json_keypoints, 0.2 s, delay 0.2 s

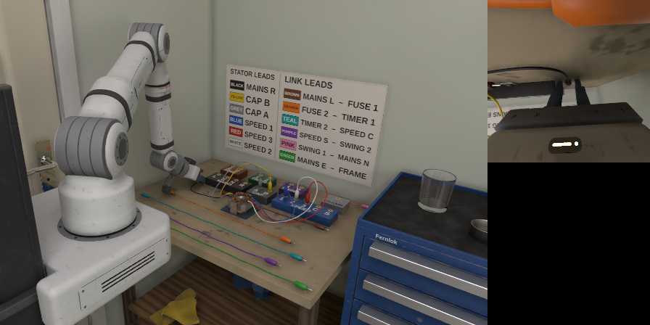R 637 222 16, 81 2 -59, -3 100 0, 23. Base. Camera -376 -642 602, 78 52 -36, 56 -82 3
{"arm": {"points": [540.7, 219.7, 86.7, 638.0, 200.9, 15.8, 636.9, 243.7, 15.9]}, "base": [0.0, 0.0, 0.000]}

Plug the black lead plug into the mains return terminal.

{"arm": {"points": [539.7, 219.7, 85.5, 636.9, 212.3, 14.9, 636.4, 232.3, 14.9]}, "base": [0.1, 0.0, 0.000]}
